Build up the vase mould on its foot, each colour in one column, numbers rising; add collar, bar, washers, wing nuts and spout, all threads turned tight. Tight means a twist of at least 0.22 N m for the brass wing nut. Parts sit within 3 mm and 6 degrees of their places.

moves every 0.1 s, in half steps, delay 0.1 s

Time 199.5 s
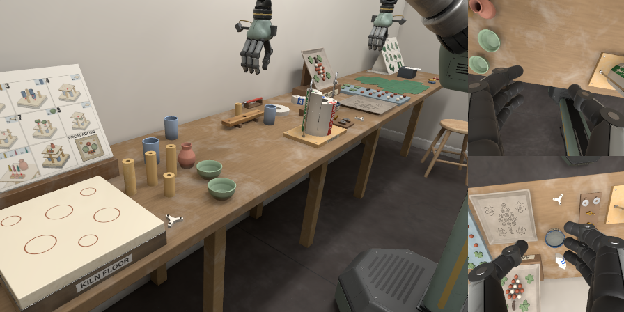C526 R675545660500600499432500426050t500465644i523533646m500533646r477533646e742454629 L525550531500600500559500580061t500540645i523461647m500461647r477461647e576465477

B501524497
B501527497
B500531496
B500534496
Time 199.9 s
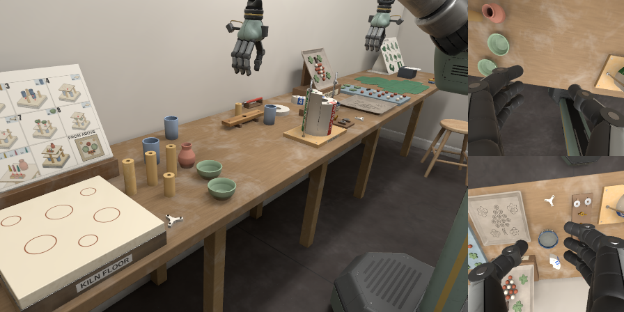C526 R669545653500600499432500427050t500465644i523533646m500533646r477533646e735454621 L518551526500600500560500580061t500540645i523461647m500461647r477461647e568465471

B501538496
B501542495
B501546494
B501548494
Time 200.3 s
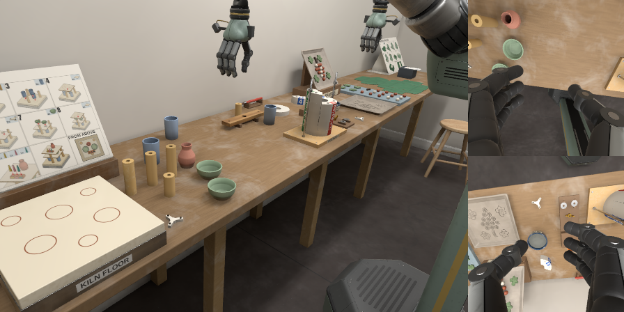C526 R658545640500600499430500428050t500465644i523533646m500533646r477533646e725454609 L505550515500600500561500579061t500540645i523461647m500461647r477461647e556465461

B502551494
B502554494
B501556493
B501559493
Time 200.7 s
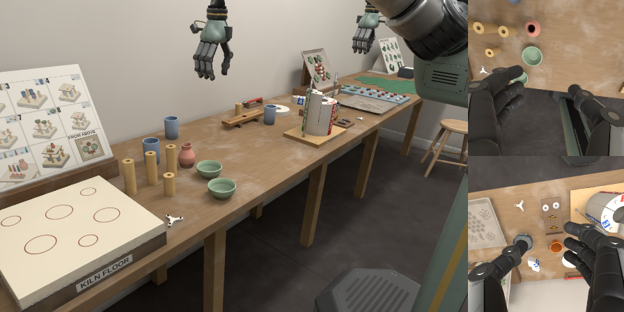C526 R644544625500600500429500429050t500465644i523533646m500533646r477533646e711454592 L489551502500600500563500578061t500540645i523461647m500461647r477461647e539465448

B501562492
B502563492
B502565492
B502567492
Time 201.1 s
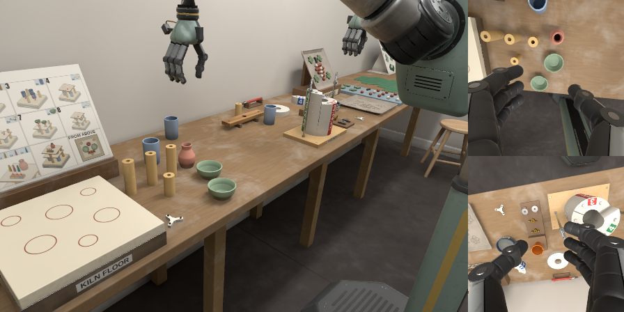C526 R628544606500600500427500431050t500465644i523533646m500533646r477533646e695454573 L470551488500600500565500576061t500540645i523461647m500461647r477461647e519465432

B502570492
B502571492
B502572491
B502573491
